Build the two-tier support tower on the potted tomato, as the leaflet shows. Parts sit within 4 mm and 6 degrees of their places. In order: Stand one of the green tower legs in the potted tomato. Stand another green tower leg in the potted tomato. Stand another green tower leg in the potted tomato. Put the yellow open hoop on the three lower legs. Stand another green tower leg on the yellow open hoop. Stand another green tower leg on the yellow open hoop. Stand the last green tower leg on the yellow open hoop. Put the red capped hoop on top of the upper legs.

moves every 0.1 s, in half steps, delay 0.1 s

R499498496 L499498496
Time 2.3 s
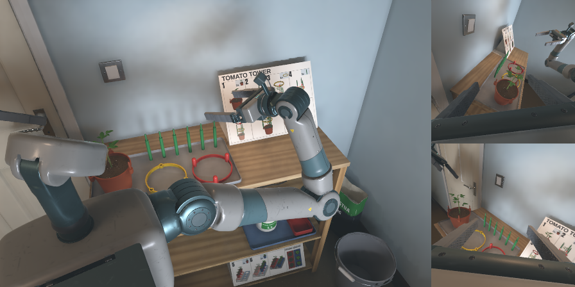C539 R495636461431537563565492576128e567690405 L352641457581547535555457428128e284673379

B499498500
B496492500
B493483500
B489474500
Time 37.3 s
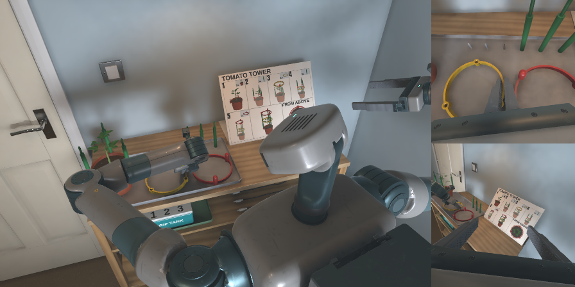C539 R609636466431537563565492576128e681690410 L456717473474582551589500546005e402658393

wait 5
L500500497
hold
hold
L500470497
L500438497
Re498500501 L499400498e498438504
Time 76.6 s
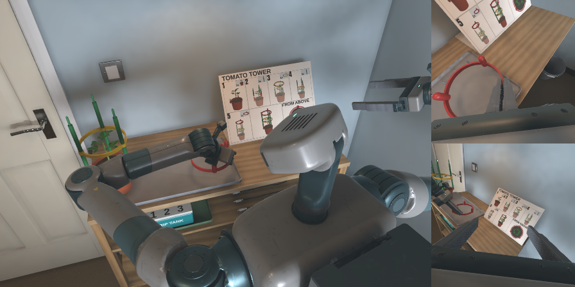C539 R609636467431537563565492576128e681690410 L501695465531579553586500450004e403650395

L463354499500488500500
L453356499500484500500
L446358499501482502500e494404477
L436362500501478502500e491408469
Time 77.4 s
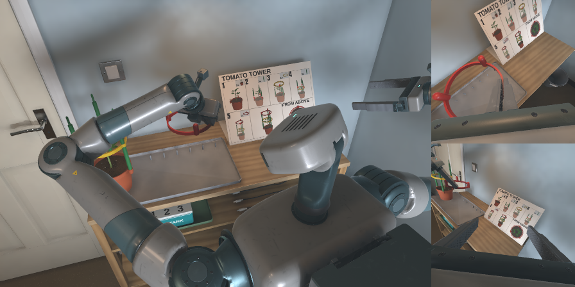C539 R609636466431537563565492576128e681690410 L485653466521579558594500467004e400625388

L395390499501462502500
L386394501501460502500
L379402502500458500500
L373410501500456500500
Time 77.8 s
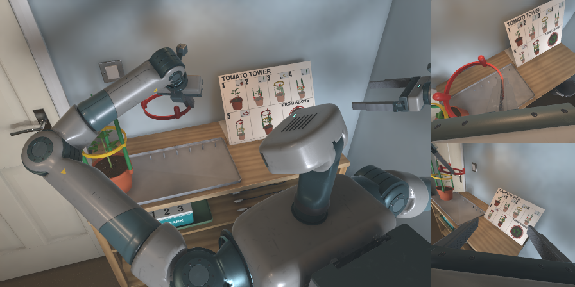C539 R609636466431537563565492576128e681690410 L468635467508579561599500487004e398614381

L368418500500454500500
L362426500501452502500
L358436498501452502500
L355448498501450502500e496470470
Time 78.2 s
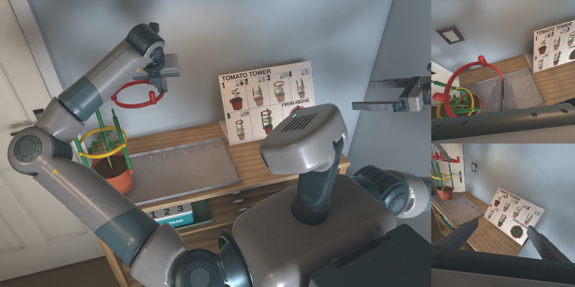C539 R609636466431537563565492576128e681690410 L444620468492579560599499515004e397606374

L355462498501450502500
L357484496501450502500
L365506497501452502500
L389534496501460502500
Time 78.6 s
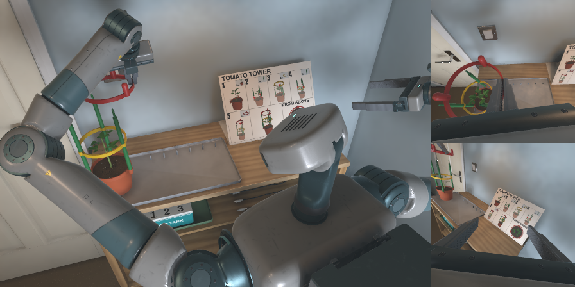C539 R609636466431537563565492576128e681690410 L424615468477579557592499538004e396603370

L421552497501472502500
L456546496
hold
hold
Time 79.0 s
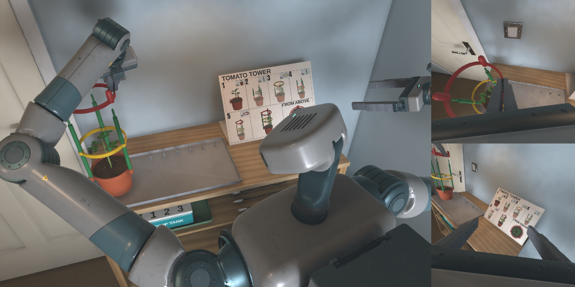C539 R609636467431537563565492576128e681690410 L409621468467579552584499554004e393607368

hold
hold
hold
L498506497498496501500
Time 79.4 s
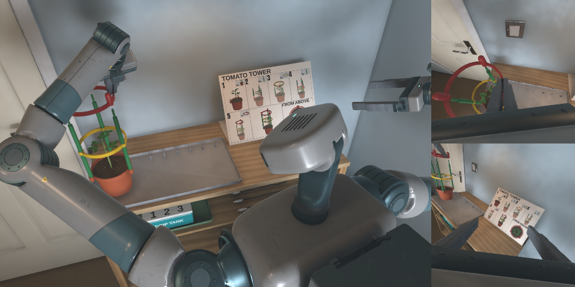C539 R609636466431537563565492576128e681690410 L409622468466579552584500555004e393608368

L496512495
L499518496498494501500
L499522496
L499522496
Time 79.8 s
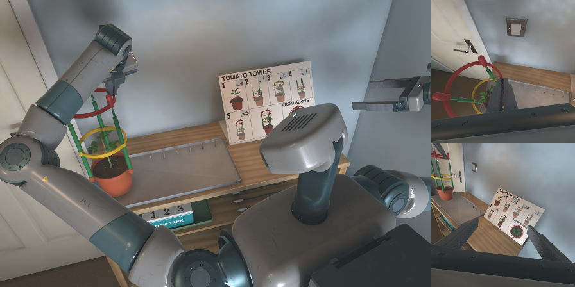C539 R609636467431537563565492576128e681690410 L409625468465579550582500557004e393609368

L498524497
L498530497
L499536496
L499536496
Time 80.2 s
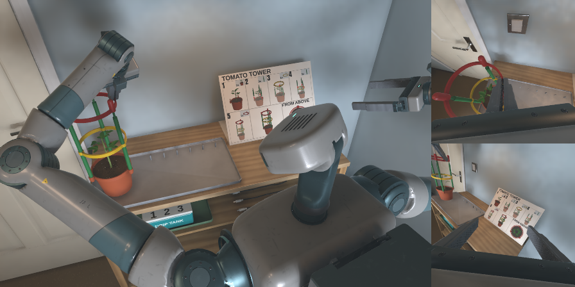C539 R609636466431537563565492576128e681690410 L408629468464579550582501557004e392610368

L499532496
L499520496
hold
hold
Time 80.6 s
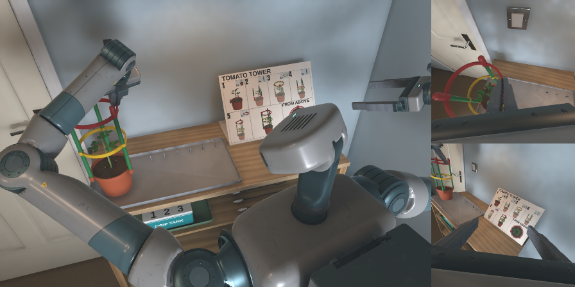C539 R609636467431537563565492576128e681690410 L408634468464579550582500557004e391613368

hold
hold
L499502498500500500514
L498502497500500500512
hold
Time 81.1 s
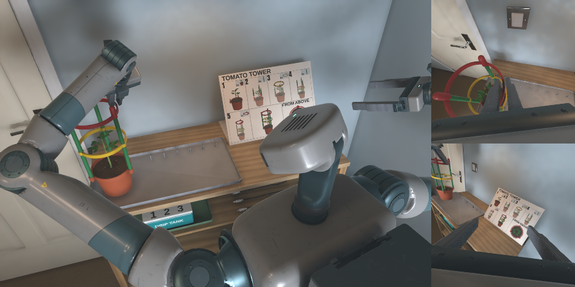C539 R609636466431537563565492576128e681690410 L408634468464579550582501557017e390614368

hold
L500482497
L500456497
L505430493500500500504
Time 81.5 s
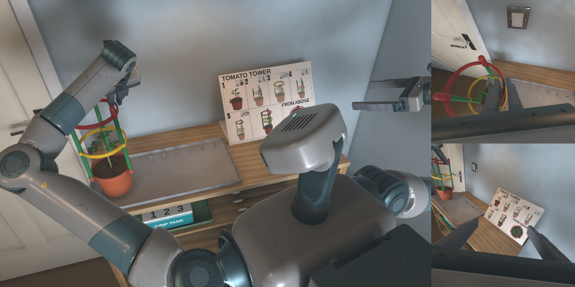C539 R609636466431537563565492576128e681690410 L408634468464579550582501557016e390614368

L514414486
L536420471502500499514e523448497
L560436453e520450489
L581458435500500500516e518438471
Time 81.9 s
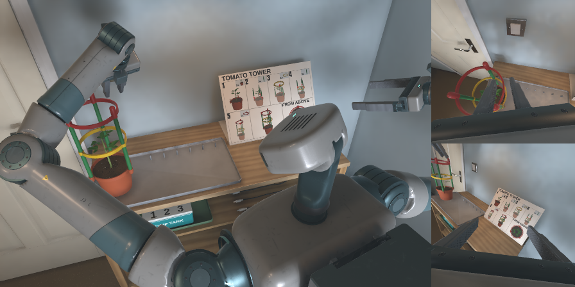C539 R609636467431537563565492576128e681690410 L412621466465579550582500557034e394607368

L597472423e521432465
L597480423500500500510e524428463
L589484429e525434464
L566490445e520450474
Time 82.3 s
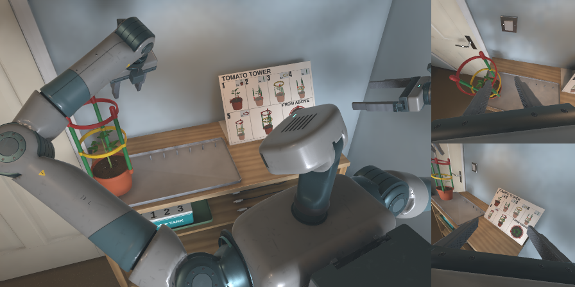C539 R609636466431537563565492576128e681690410 L427616454464578551582501557060e397597363

L537494466
L515498483
hold
hold
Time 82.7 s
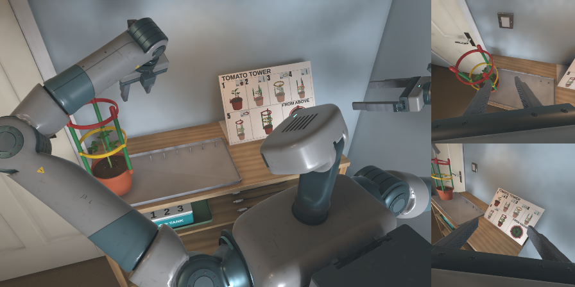C539 R609636466431537563565492576128e681690410 L433616449464578551582500557060e399590360

hold
hold
hold
hold
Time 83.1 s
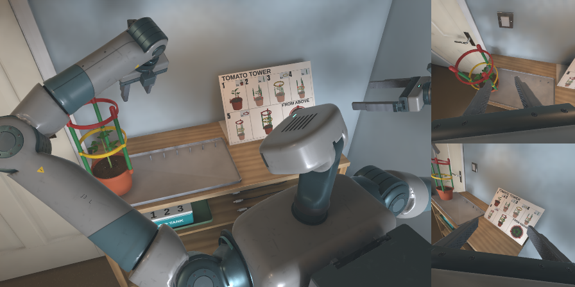C539 R609636466431537563565492576128e681690410 L433616449464579550582500557060e399590360

hold
hold
hold
hold
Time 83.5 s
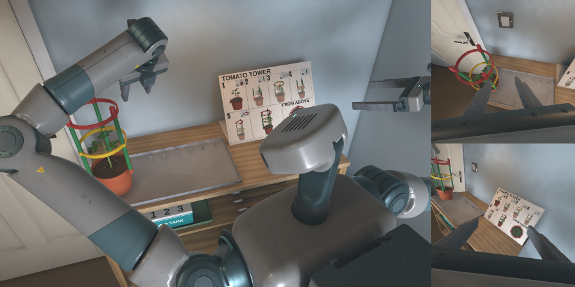C539 R609636467431537563565492576128e681690410 L433616449464579550582500557060e399590360

done
